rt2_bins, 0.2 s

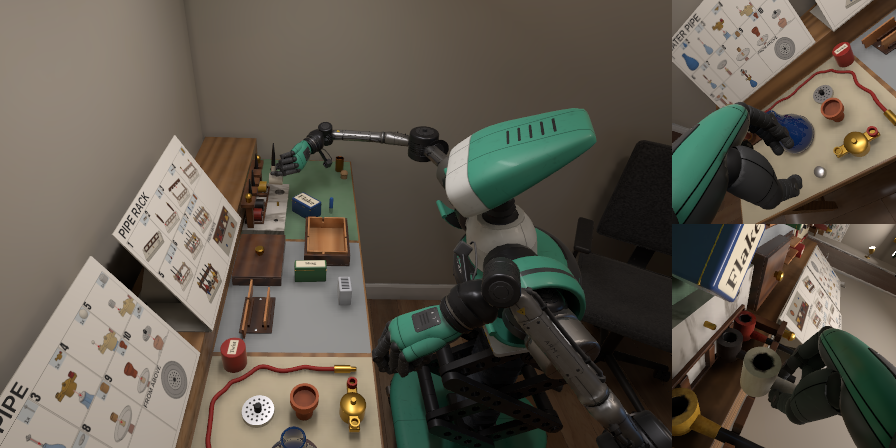R 646 -478 139, 94 9 -33, -9 100 0, 3, tips 16 35 124, 16 61 125, 7 45 63, -10 43 56, -22 42 51. L 373 360 262, 0 0 -100, -100 -1 0, 31, tips 15 -24 124, 23 -70 125, 6 -70 125, -10 -41 66, -21 -39 59. Base. Camera 533 805 867, -6 -80 -59, -100 4 5

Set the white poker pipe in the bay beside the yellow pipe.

0 135 128 105 128 128 128 255 128 128 128 128 128 128 128 128 128 128 128 128 128 128 128 128 128 128 128 128 128 173 128 128 128 128 128 128 128 128 128 128 128 128 128 128 128 128 128 128
